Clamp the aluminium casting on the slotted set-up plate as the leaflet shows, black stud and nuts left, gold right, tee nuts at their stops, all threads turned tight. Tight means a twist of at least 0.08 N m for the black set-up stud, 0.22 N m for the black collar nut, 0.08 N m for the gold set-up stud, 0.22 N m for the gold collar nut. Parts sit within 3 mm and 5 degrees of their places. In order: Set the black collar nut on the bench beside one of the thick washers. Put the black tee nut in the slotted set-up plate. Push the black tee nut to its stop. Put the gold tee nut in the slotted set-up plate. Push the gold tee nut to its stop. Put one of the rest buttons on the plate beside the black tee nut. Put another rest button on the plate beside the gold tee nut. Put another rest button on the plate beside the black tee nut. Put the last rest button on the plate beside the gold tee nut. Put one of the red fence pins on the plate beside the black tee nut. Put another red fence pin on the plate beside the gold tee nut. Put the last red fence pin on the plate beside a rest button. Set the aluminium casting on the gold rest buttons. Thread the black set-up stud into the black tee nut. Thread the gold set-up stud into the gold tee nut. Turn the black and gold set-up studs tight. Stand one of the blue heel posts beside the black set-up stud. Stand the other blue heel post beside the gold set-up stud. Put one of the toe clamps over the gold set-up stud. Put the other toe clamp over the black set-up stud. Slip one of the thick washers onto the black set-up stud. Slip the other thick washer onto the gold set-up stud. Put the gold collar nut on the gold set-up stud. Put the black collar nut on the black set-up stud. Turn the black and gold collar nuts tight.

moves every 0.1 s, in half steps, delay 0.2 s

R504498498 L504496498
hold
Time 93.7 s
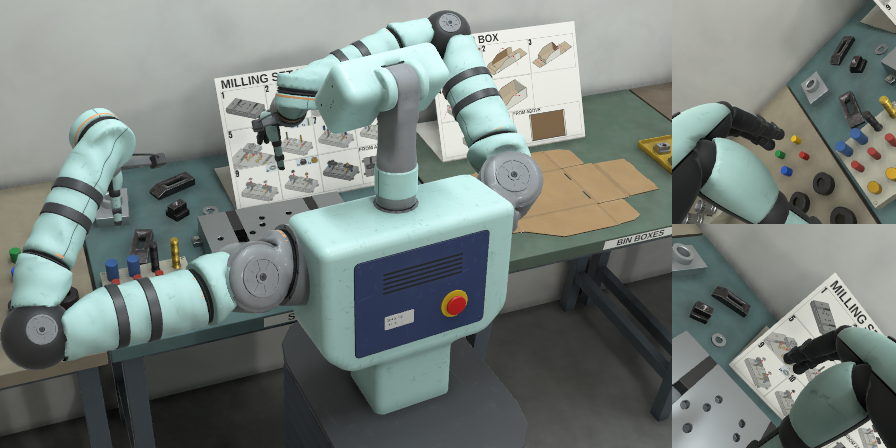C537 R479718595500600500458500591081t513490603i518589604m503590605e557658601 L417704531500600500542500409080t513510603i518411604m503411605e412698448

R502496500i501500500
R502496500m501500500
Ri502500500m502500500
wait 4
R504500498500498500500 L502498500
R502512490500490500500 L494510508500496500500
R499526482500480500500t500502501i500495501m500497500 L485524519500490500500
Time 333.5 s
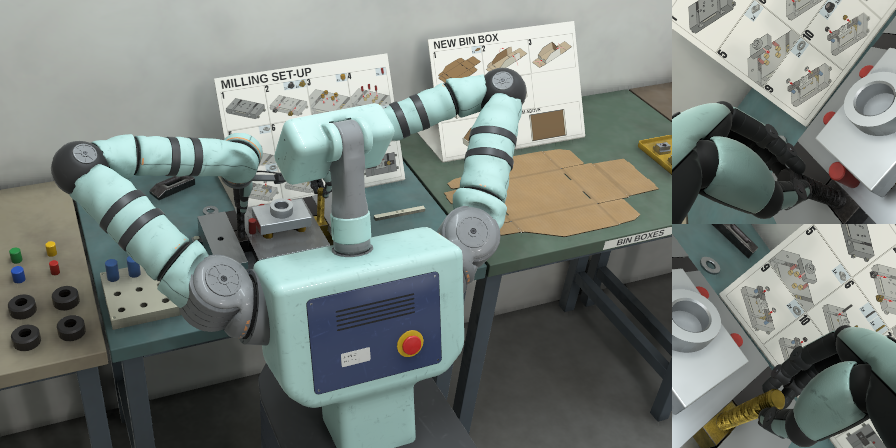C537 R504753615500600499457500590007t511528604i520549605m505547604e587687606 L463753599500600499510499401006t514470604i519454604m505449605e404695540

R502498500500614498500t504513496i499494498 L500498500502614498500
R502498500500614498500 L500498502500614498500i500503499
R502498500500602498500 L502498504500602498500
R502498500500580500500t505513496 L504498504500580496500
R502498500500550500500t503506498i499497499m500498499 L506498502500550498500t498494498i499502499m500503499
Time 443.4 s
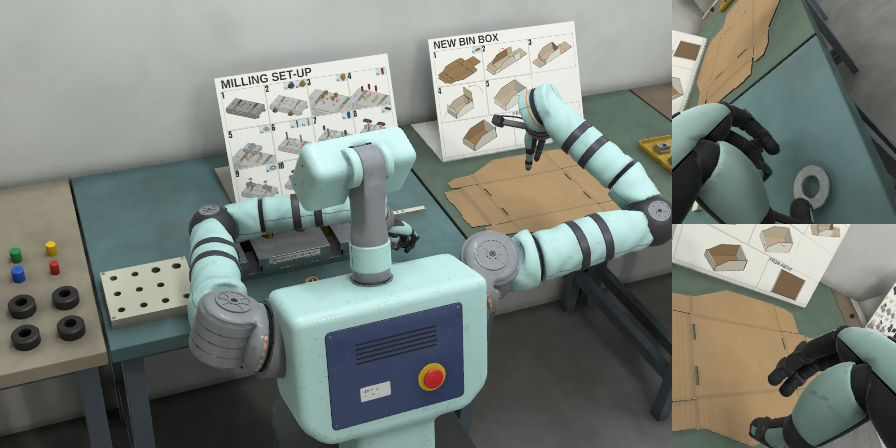C537 R612733621500600500543500590028t513519605i520559605m506560605e648716546 L544778590500600500424500435027t513489590i513433591m505464562e453742562

L498514496
hold
hold
L500494500t500501500
Lt500498500i500502500
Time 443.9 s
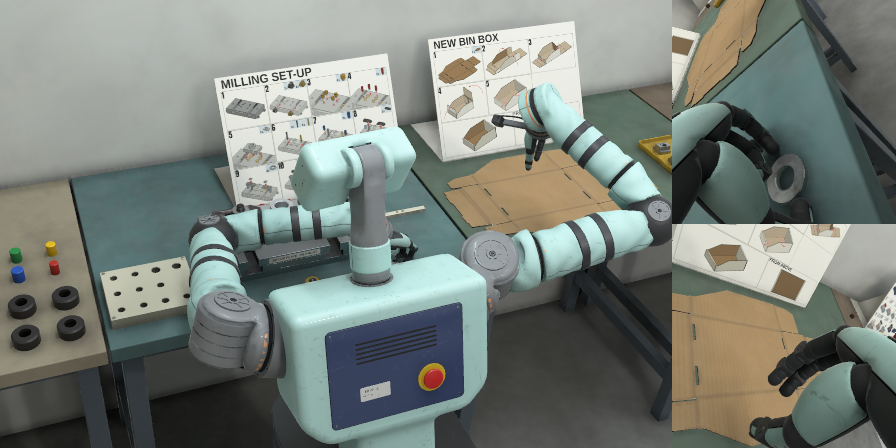C537 R612733621500600500543500590028t513519605i520559605m506560605e648716546 L544784590500600500424500435027t513488590i513433591m505464562e453746561

L498494498t500496500i500505500
Lt500495500
Li501505500
L500496498i501505500
Lt501498500
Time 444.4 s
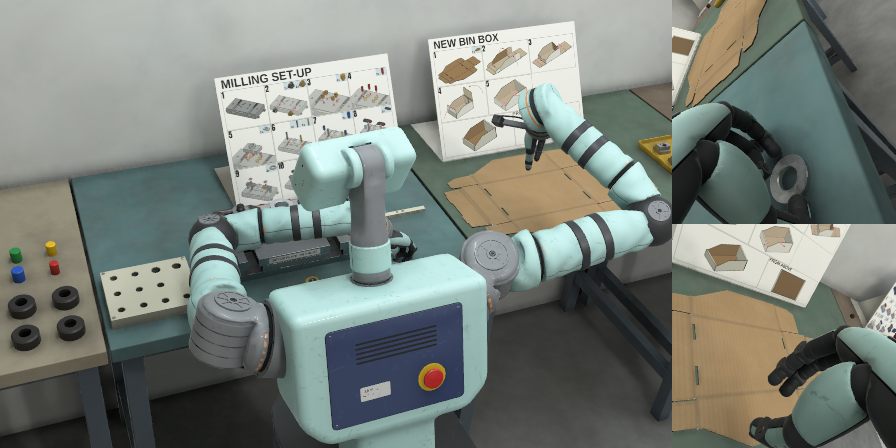C537 R612733621500600500543500590028t513519605i520559605m506560605e648716546 L544784590500600500424500435022t513485590i514437591m505464562e453746562

Li500504501
hold
Li500502500
Lt500497499i501504498m500500498
Lt499495498i501505497m500500497
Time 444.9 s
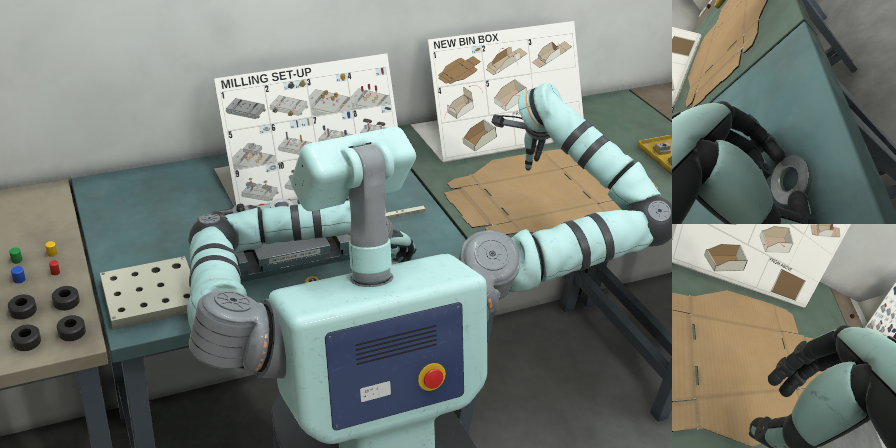C537 R612733621500600500543500590028t513519605i520559605m506560605e648716546 L544784590500600500424500435018t514484591i514441592m505464562e453746562

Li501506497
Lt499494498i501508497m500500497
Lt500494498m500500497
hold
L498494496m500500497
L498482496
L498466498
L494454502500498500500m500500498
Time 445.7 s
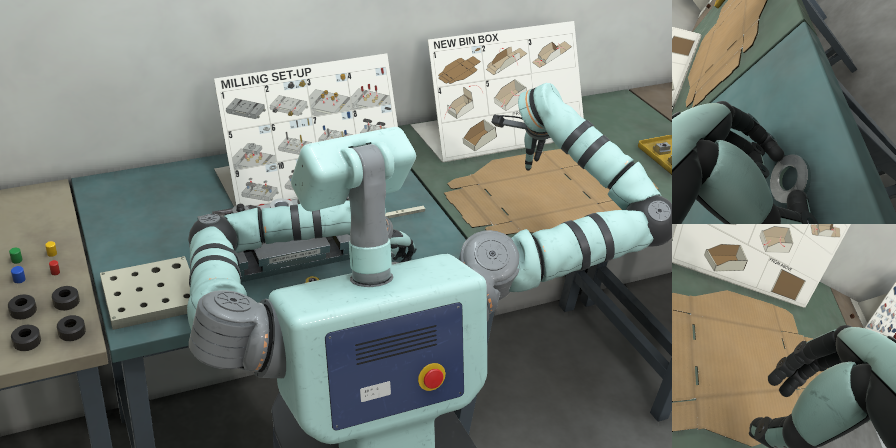C537 R612733621500600500543500590028t513519605i520559605m506560605e648716546 L544784590500600500424500435018t514483591i514441592m505463557e453746562

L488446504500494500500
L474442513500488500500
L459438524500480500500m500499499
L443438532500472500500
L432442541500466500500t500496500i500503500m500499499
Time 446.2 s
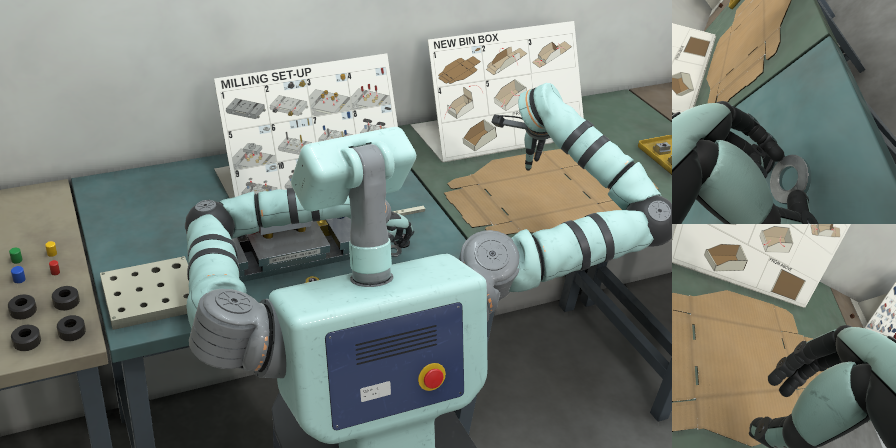C537 R612733621500600500543500590028t513519605i520559605m506560605e648716546 L541772592500600500427500431016t514482590i514442591m505463554e451737562

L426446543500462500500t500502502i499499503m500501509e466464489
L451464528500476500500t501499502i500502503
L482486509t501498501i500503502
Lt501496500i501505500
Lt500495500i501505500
